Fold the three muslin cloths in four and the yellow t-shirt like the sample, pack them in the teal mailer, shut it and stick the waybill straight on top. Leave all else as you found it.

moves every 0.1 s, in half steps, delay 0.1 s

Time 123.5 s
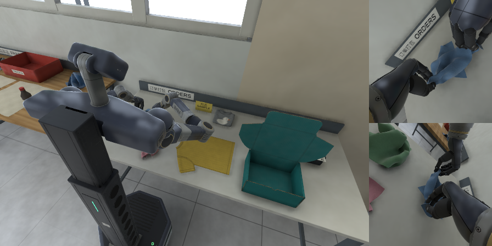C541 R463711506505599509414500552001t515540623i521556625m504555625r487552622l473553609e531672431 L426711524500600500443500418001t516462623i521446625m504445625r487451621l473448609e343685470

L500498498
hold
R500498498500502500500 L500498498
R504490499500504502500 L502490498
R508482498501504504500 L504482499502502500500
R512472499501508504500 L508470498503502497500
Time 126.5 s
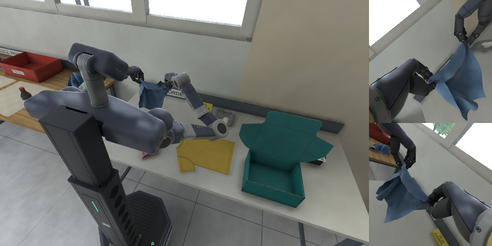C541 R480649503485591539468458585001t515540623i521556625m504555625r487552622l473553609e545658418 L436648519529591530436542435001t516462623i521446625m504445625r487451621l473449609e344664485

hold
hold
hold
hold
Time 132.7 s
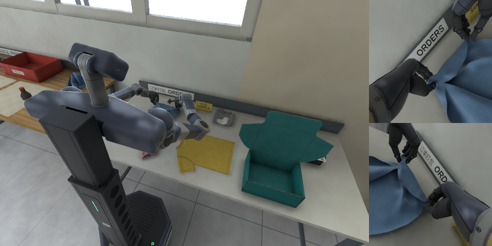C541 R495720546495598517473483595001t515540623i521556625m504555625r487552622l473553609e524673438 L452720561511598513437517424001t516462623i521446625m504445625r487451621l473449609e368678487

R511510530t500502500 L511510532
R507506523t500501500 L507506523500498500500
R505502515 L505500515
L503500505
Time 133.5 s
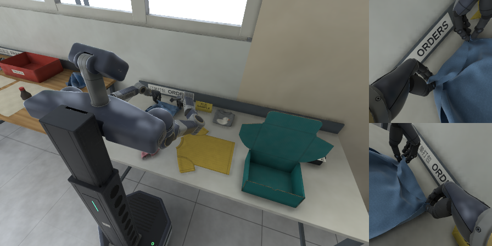C541 R498722553495598517473482595000t515540623i521556625m504555625r487552622l473553609e520671443 L454722569511599513438517424001t516462623i521446625m504446625r487451621l473449609e373675489

hold
hold
Rt500496501i500504501m500504501r500504500l499505501 Lt500499499i500499499m500497500r500495501l499495501
Rt500487502i500511501m500512501r500514501l499511501 Lt499510501i500489500m500488501r500489501l498485501
Rt500480501i500517501m500514500r500520501l500517501 Lt499518501i500481500m500483500r500479501l499478501
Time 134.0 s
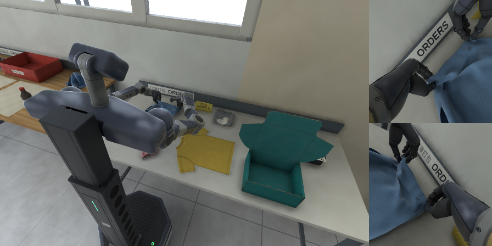C541 R498722553495598517473482595004t515539623i521558625m504557625r487554622l472556610e520671443 L454722569511598513438517424002t516462623i521445625m504444625r487448622l472447610e373675489

Ri500514500m500512499r500514500l500517500 Lt499518501i500482500m500485500r501484500l501480500
Rt500489500m500510500r500508499l501512499 Li500489500m500490500r501490499l501488499
Rm500506500r500505499l500507499 Lt500505500r500492499l501494499
Rt500498500l500504499
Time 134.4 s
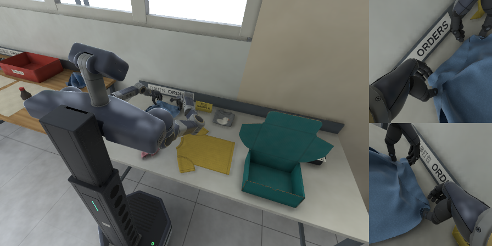C541 R498722553495598517473482595038t515520624i521574626m504572625r487571622l472574610e520671443 L454722569511599513438517424038t515480624i521426625m504427625r488431622l472425610e373675489

Rr500503500
hold
hold
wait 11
R499488496 L500488498
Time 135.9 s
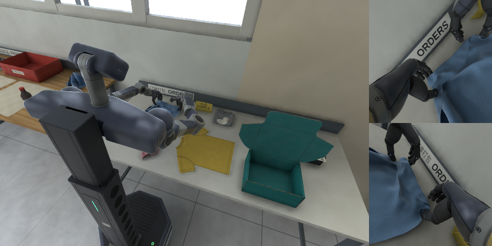C541 R498722553495598517473482595040t515519624i521574625m504574625r487574622l472577609e520671443 L454722569511599513438517424040t515481624i521426625m504426625r487425621l472423609e373675489

R501478496 L497478497
R503466493 L495466497
R502458491 L493458495
R502454489498502500500 L492454493
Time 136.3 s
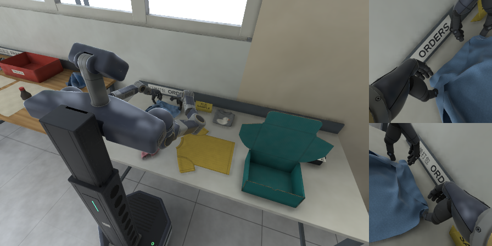C541 R498717553495598517473482595040t515519624i521574625m504574625r487574622l472577609e522669442 L454717568511598513438517424040t515481624i521426625m504426625r487425621l472423609e372674490

R503454487498504500500 L490454492
R502454483496506499500e518474498 L488454490497500503500
R504456479494508499500 L485456487495500505500
R503458475494508499500 L484458481495502505500e486476509
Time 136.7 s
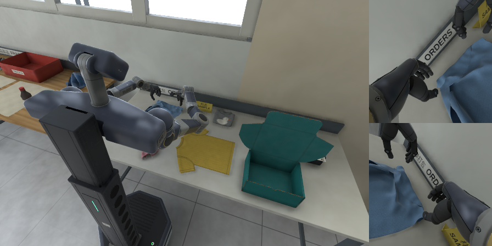C541 R499707550496599515476485596040t515519624i521574625m504574625r487574622l472577609e527664441 L451707567510599512437515424040t515481624i521426625m504426625r487425621l472423609e369670491

R506460470494508499500 L479460480495500503500e481478506
R505460466494510499500 L476460476495500503500
R504462462493510497500 L474462473495500503500
R503464456494508499500 L470464468495500505500
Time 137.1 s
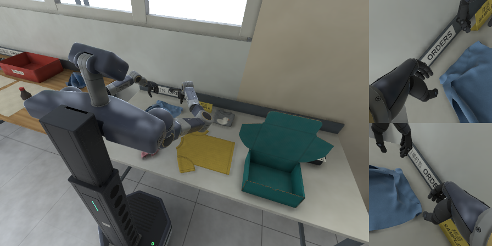C541 R500699543498599511483489598040t515519624i521574625m504574625r487574622l472577609e531661438 L446699562507599508437511423040t515481624i521426625m504426625r487425621l472423609e364667492

R504466452494508499500 L470466464495500505500
R505468448494510499500 L467468462495500503500
R504470444494510499500e524482478 L464470459495500503500
R505474439494508499500 L462472455495500505500
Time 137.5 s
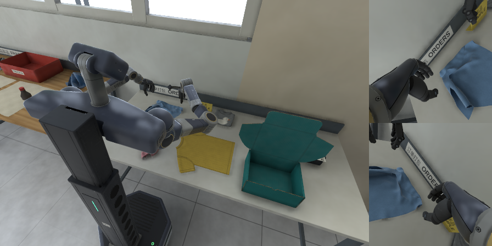C541 R501692534499600507489493599040t515519624i521574625m504574625r487574622l472577609e535659434 L440692556504600505437507423040t515481624i521426625m504426625r487425621l472423609e359666491

R505478438492508500500 L461476453495502505500e465492489
R505482439494508499500 L462480455495502503500
R505484446494506499500 L464486459495500503500
R503490458496504499500 L472490467
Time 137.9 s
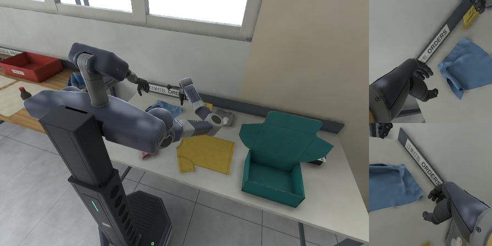C541 R502687520500600503497497600040t515519624i521574625m504574625r487574622l472577609e542657425 L431687545501600502436502423040t515481624i521426625m504426625r487425621l472423609e349665487

R502494471496504499500 L481494478
R500498484 L491496488498500502500
hold
hold
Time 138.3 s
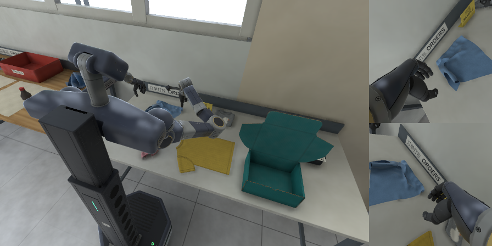C541 R503686514500600500499500600040t515519624i521574625m504574625r487574622l472577609e543657424 L427686541500600501437500423040t515481624i521426625m504426625r487425621l472423609e347666486

hold
R485500497t500501500i500499500r500499500l500499500 L502504498t500499500m500501500r500502500l500501500
R470504494m500499500 L503512497500496498500t501494500i500502500m500502500
R453510492502500500500e491502514 L508520498500494498500t500499500i500499500m500501500
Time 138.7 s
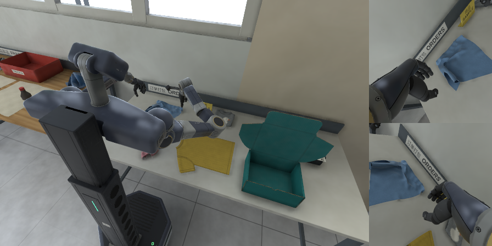C541 R501686514500600500499500600040t515520624i521574625m504574625r487574622l472577609e542657425 L427687541500600500437500423039t515481624i521426625m504426625r487426621l472423609e347667486

R441514492e486504521 L510526498500494500500t501496500i500502500m500501500l500501500
R431520493e481508527 L512532497500492500500t500502500i500501500
R426524492e478514529 L512536497502490500500t500501500i500501500
R430528491502500502500e475516528 L512538497502490500500
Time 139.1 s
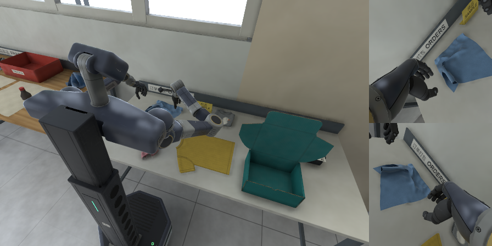C541 R490690513500600501499499600038t515520624i521573625m504573625r487574622l472576609e540658428 L429692541500600500441500420035t515478624i521427625m504427625r487427621l472424609e349669485

R435532492e476518524 L512538497502490500500
R443534492 L510538498502488500500
R449538491502500500500 L509538496500488500500
R456540493 L507538496500490500500e507514494
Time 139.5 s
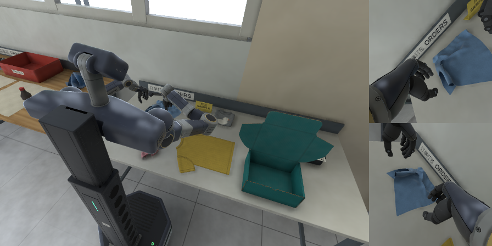C541 R475697512500600502499498600038t515520624i521573625m504573625r487574622l472576609e535662434 L432701541501600501447501415036t515479624i521427625m504428625r487427621l472425609e351674484

R462542494 L506538499502490500500
R472544494502500500500 L503538497502490500500
R479544496 L502538498500490500500
R487546497e491522496 L502538498
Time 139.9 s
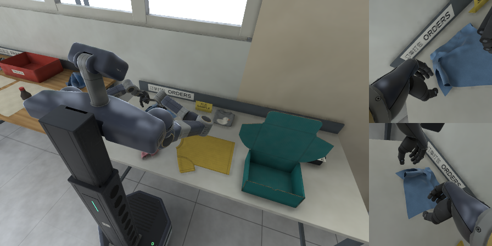C541 R466707511500600503499497600038t515520624i521573625m504573625r487574622l472576609e529669436 L433711541501600501455502411036t515479624i521427625m504428625r487427621l472425609e353679481

R493548497e494520493 L502538498
R498546498e496520491 L500534498
R500544498e496520491 L500530498502500500500
R500534498502500502500e498518490 L500522498
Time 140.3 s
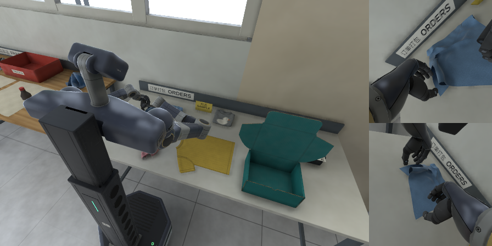C541 R465718511500600503499497600038t515520624i521573625m504573625r487574622l472576609e528673434 L433719541501600501457501410036t515479624i521427625m504428625r487427621l472425609e353682479

R500526498 L500514498
R502520498 L500514498
R502516498 L500514498
R500514498 L500514498
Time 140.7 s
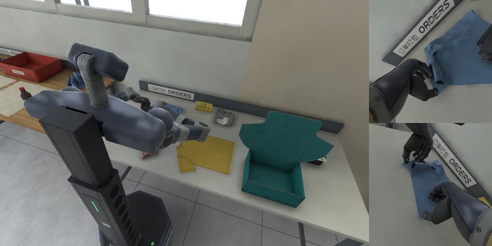C541 R465724511500600504499496600038t515520624i521573625m504573625r487574622l472576609e527676433 L433723541501600502457502410036t515479624i521427625m504428625r487427621l472425609e353684477

R500514498 L500514498
hold
L500502498
hold
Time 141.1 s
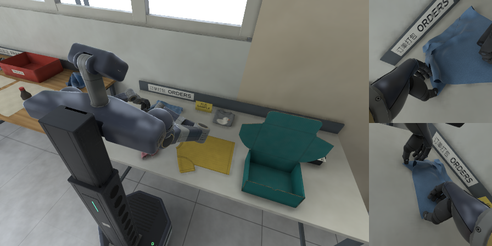C541 R465725511500600504499496600038t515521624i521573625m504573625r487574622l472576609e527676433 L433725541501600502457502410036t515479624i521427625m504428625r487427621l472425609e353685477

hold
Rt500504500i500495500m500495500r500495500l500494500 Lt500496500i500505500m500505500r500505500l500505500
hold
Ri500495500m500495500r500495500l501494500 Lm500505500r500505500l500505500
Rt500504500i500495500m500495500r500495500l501494500 Lt500496500i500505500m500505500r500505500l500505500
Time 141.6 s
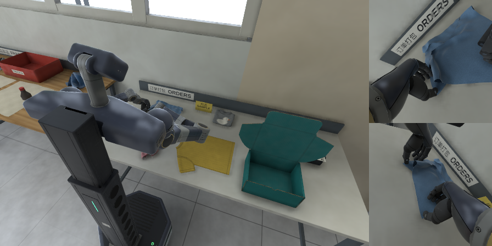C541 R465725511500600504499496600032t515522624i521569625m504569625r487569622l472571609e527676433 L433725541501600502457502410030t515476624i521431625m504432625r487431621l472429609e353685477

Ri500495500m500495500r500495500 Li500505500m500505500r500505500l500505500
Rt500504500i500495500m500495500r500495500l500495500 Lt500496500m500505500r500505500l500505500
Rt500504500i500494500m500495500r500495500l500495500 Lt500496500i500505500m500505500r500505500l500506500
Ri500494500m500495500r500495500 Lt500496500i500505500m500505500r500505500l500506500
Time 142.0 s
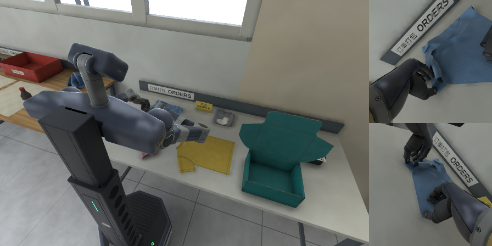C541 R465725511500600504499496600024t514525624i521563626m504563625r487564622l473565609e527676433 L433725541501600502457502410022t515474624i521436625m504437625r487437621l472435609e353685477

Rt501504500i500494500m500495500r500495500l500495500 Lt500495500i500505500m500505500r500505500l501506500
Rt501504500i500494500m500495500r500495500l500495500 Lt500495500i500505500m500506500r500505500l501506500
Rt501504500i500494500m500495500r500495500 Lt500495500i500505500m500506500r500505500l500506500
Rt500505500i500494500m500495500r500495500l500495500 Lt500495500i500506500m500506500r500505500l500506500
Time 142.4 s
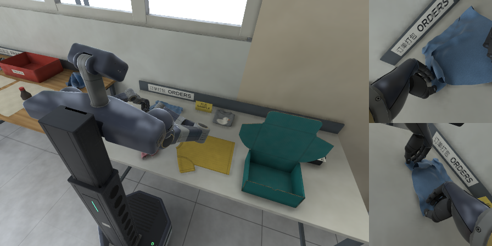C541 R465725511500600504499496600013t515529624i521556626m504557625r487558622l472559609e527676433 L433725541501600502457502410012t515470624i521442626m504444626r487443622l473442609e353685477

Rt500505500i500494499m500495500r500494500l500495500 Lt500495500i500506500m500506500r500505500l500506500
Ri500493499m500495500r500494500l500495500 Lt500495500i500506500m500506500r500505500l500506500
Rt500504501m500495500r500494500l500495500 Lt500494500i500506499m500506499r500505500
Rt500504500m500495500r500495500l500495500 Lt500493499i500506498r500505500
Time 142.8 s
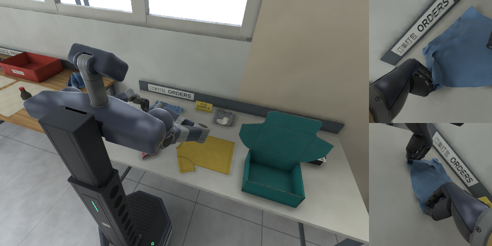C541 R465725511500600504499496600002t515534624i521549625m504551625r487551622l472554609e527676433 L433725541501600502457502410002t515466625i521448626m504450626r487449622l472449610e353685477

Rt500505500 Lt500492499
Rt500507500m500497500 Lt500493498
Lt501490497i499507498m500503499
Rt500507499 Lt501489496i499508497m500503498
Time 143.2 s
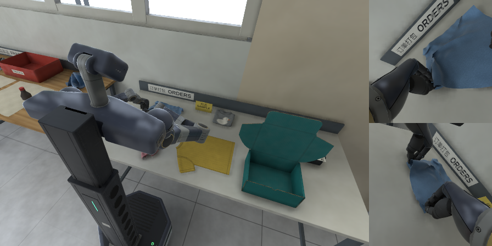C541 R465725511500600504499496600000t515536625i521546624m504548626r487547622l472549609e527676433 L433725541501600502457502410000t515463625i522448626m504452626r487453622l472451610e353685477

Rt501509499
Rt501509499
hold
Rt501507498i500497499m500498499
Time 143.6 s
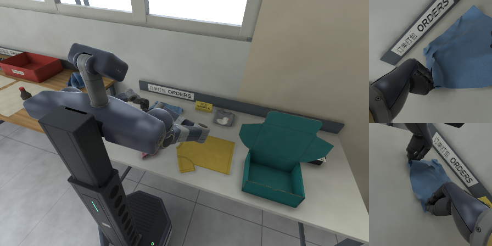C541 R465725511500600504499496600000t514539626i521548625m504547626r487547622l472549609e527676433 L433725541501600502457502410000t515461624i522449626m504454624r487453622l472451610e353685477

Rt502511496i499494498m500497498
Rt502514495i499493497
hold
hold
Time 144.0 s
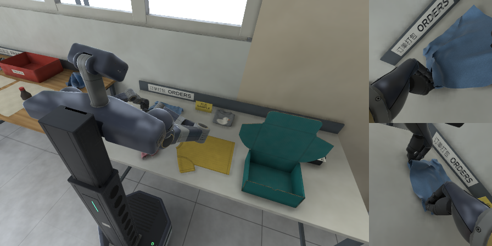C541 R465725511500600504499496600000t514542625i521549625m504546625r487547622l472549609e527676433 L433725541501600502457502410000t515462624i522449626m504455624r487453622l472451610e353685477

hold
Rt502512497
hold
Ri499492497
hold
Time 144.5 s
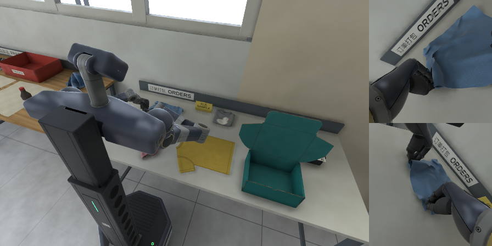C541 R465725511500600504499496600000t514543625i522550626m504546625r487547622l472549609e527676433 L433725541501600502457502410000t515462624i522449626m504455624r487453622l472451610e353685477

hold
hold
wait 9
R504500499500498500500 L500496498
R506492501 L500488498e500488508
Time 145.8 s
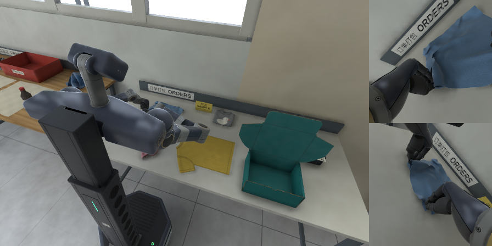C541 R465725511500600504499496600000t514543625i522551626m504546625r487547622l472549609e527676433 L433725541501600502457502410000t515461624i522449626m504455624r487453622l472451610e353685477

R508478500500496500500 L500476500
R510464500500494500500 L500468500
R513462501500494500500 L500464498
R513464501500494500500 L500464498
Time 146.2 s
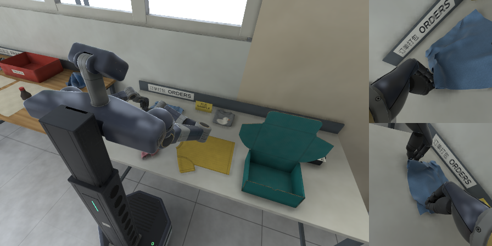C541 R467721512500600504496496600000t515543625i522551626m504547625r487547622l472549609e529674432 L433721541501600502457502410000t515461624i522449626m504455624r487453622l472451610e353682478

R513462501500494500500e515474503 L498464500
R513464501500494500500t500500499i499500500m500504500r500504500l500503500e513474503 L500468500
R509472502l500504500e509482502 L500474498
R506482501500498500500 L500480498
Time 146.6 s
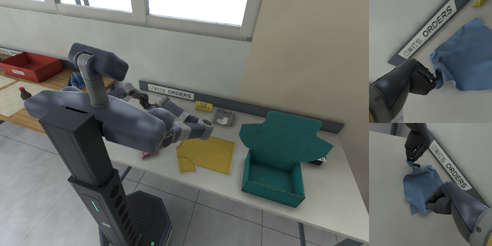C541 R469713512500600504491496600000t515543625i522551626m504547625r487547622l472550609e532669432 L433714541501600502457502410000t515461624i522449626m504455624r487453622l472451610e353680481

R503490497t501502499i500498499 L500490498
R502496498t501504499i500497499m501500500
hold
Rt501505499
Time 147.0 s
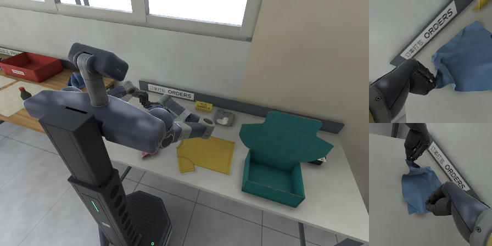C541 R470711512500600503490497599000t514542625i521552626m504550625r487551622l472553609e533668432 L433711541501600502457502410000t515461624i522449626m504455624r487453622l472451610e353679481

Rt501504499m500499500
hold
hold
Rt501503499
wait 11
Rt501501500i500501500m500503500r500503500l500502501
R498500498t500488501i500511501m499513501r500511501l497513502
R496502501500502500500t501480501i500525501m500524501r500523501l499525501
R494502501500504500500t501476500i500526500m500525500r500525500l500526499
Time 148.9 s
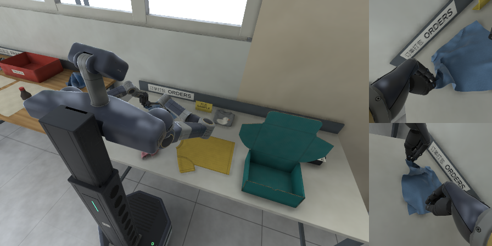C541 R470711513499600503491497599005t515537625i521557627m504557626r487557622l471560611e533668433 L433711541501600502457502410000t515461624i522449626m504455624r487453622l472451610e353679481

R494502501500504500500t500478499i499516499m500515499r501517499
R494504499500504500500i500510498m500511499r501509499l502509498
R494504499500504500500i500505499r500506499
R494504501498504498500l501502500
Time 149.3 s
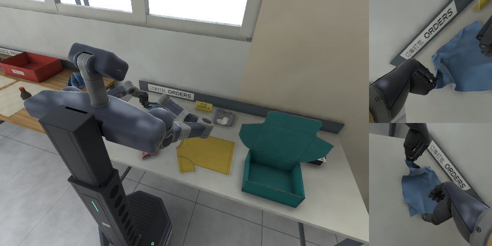C541 R468712513500600503494497600053t515512625i521580625m504580625r488579622l472583609e531668434 L433711541501600502457502410000t515461624i522449626m504455624r487453622l472451610e353679481

R494502501498504498500
R494502501500504500500
R496502501500504500500
R496502501500504500500
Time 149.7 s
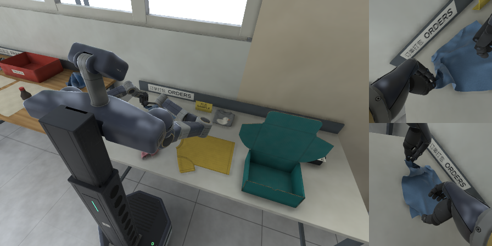C541 R468713514500600502497498600055t515511625i521582625m504582625r487582621l472584609e530669436 L433711542501600502457502410000t515461624i522449626m504455624r487453622l472451610e353679481

R496502501
R496504499500502500500
R498512498
R496522499
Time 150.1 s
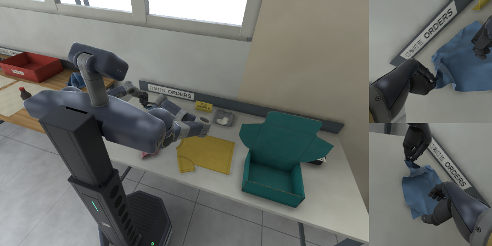C541 R467715514500600502499498600056t515511625i521582625m504582625r487582621l472584609e528670436 L433711541501600502457502410000t515461624i522449626m504455624r487453622l472451610e353679481

R496526501
R494526501
R496526501e494506501
R496526499
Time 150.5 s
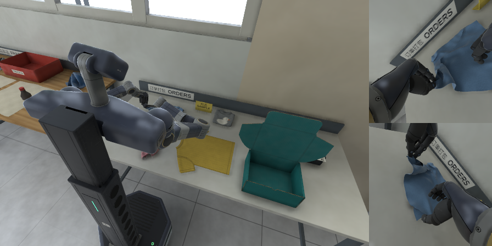C541 R466720515500600502499498600056t515511625i521582625m504582625r487582621l472584609e527672436 L433711541501600502457502410000t515461624i522449626m504455624r487453622l472451610e353679481

R498522498
R500516498
R500512498
R500512498
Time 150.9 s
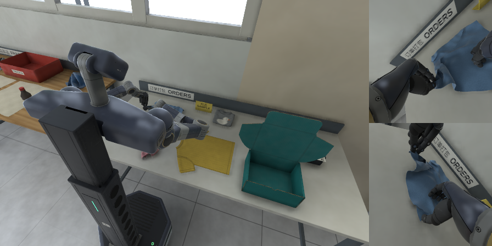C541 R465725515500600502499498600056t515511625i521582625m504582625r487582621l472584609e526674436 L433711541501600502457502410000t515461624i522449626m504455624r487453622l472451610e353679481

R500508498
hold
Rt501501500
hold
Rt501505500i500496500m500496500r500496500l500496500
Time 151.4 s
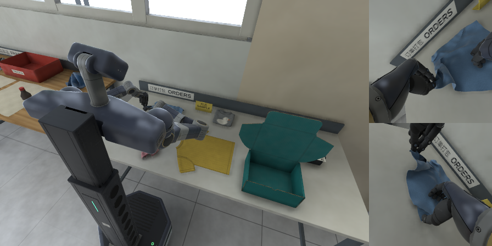C541 R465725515500600502499498600056t514511625i521582625m504582625r487582621l472584609e526674436 L433711541501600502457502410000t515461624i522449626m504455624r487453622l472451610e353678481

Rt501511500i500495500m500495500r500495500l500490500
Ri500495500m500495500r500495500l500496500
Rt501505500i500495500m500495500r500495500l500496500
Rt500504500i500495500m500495500r500495500l500498500
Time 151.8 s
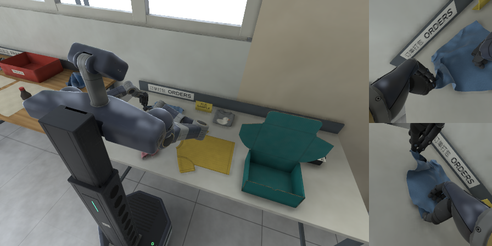C541 R465725515500600502499498600043t515518625i521576625m504576625r487577621l472578609e526674436 L433711541501600502457502410000t515461624i522449626m504455624r487453622l472451610e353679481

Ri500498500m500499500r500494500l500495500
Rt501508499i500497500m500499500r500495500l500495500
Rt501511498i500496499m500498499r500496500l500496500
Rr500497500l500497500
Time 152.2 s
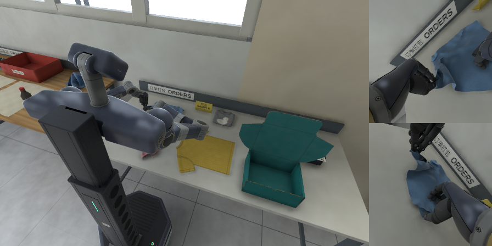C541 R465726515500600502499498600035t515523624i521572625m504574625r487570621l472572609e526674436 L433711541501600502457502410000t515461624i522449626m504455624r487453622l472451610e353679481

Rt501507499i500496499m500497499r500497500l500497500
Rt500495502i500502501m500500501r500503500l500503500
Rt499492502m500500501
Rt499490502
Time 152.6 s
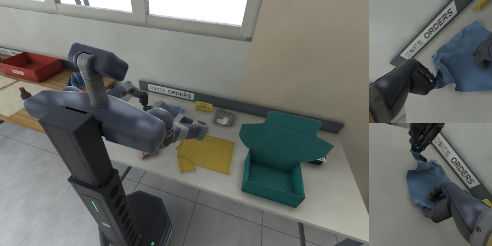C541 R465726515500600502499498600030t515527624i521571625m504572625r487571621l472573609e526674436 L433711541501600502457502410000t515461624i522449626m504455624r487453622l472451610e353678481

Rt499491501
Rt500492501
hold
hold
R500500498
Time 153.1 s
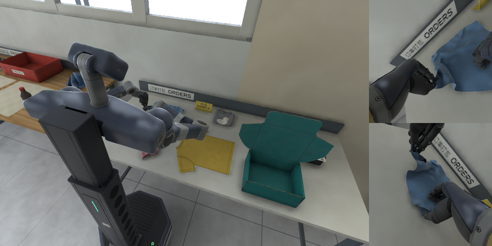C541 R465725515500600502499498600036t515521625i521572626m504572625r487572621l472574609e526674436 L433711541501600502457502410000t515461624i522449626m504455624r487453622l472451610e353678481

hold
Rt500497500
R502500498t500499500
hold
Rt500506500i500494500m500495500r500495500l500495500
Rt500507500
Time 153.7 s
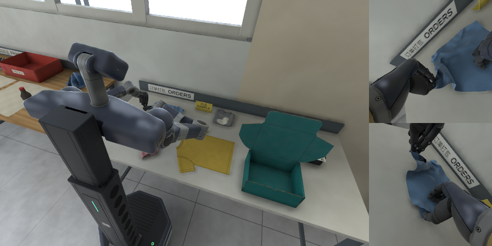C541 R465725515500600502499498600039t515518625i521572626m504572625r487572621l472574609e526674436 L433711541501600502457502410000t515461624i522449626m504455624r487453622l472451610e353679481

Rt500507500i500494500m500495500
Rt500507500i500496500m500495500r500495500l500495500
R500500498t500506500
Rt500505499i500497499m500499499r500492500l500492500
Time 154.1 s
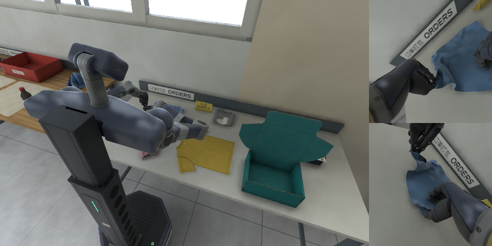C541 R465725515500600502499498600024t515526625i521565626m504565626r487566621l472568609e526674436 L433711541501600502457502410000t515461624i522449626m504455624r487453622l472451610e353678481

Rt501509498i500494499m500498499r500493500l501493500
Rt501508498i500494499m500497500r500493500l501494500
Rt501507498m500497500
Rl500498500
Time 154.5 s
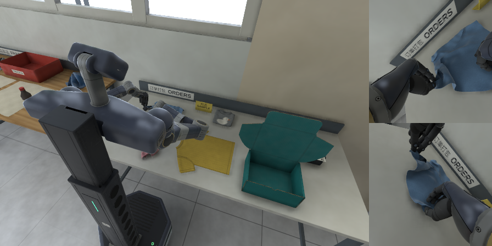C541 R465725515500600502499498600011t516535623i521559625m504562625r487558622l473560609e526674436 L433711542501600502457502410000t515461624i522449626m504455624r487453622l472451610e353679481

Rt499500500m500499500r500498500l500498500
Rt499498501
Rt499497501
Rl500499500
Rt500498501r500499500
hold
Ri500501501
Ri500500501m500499500l500499500
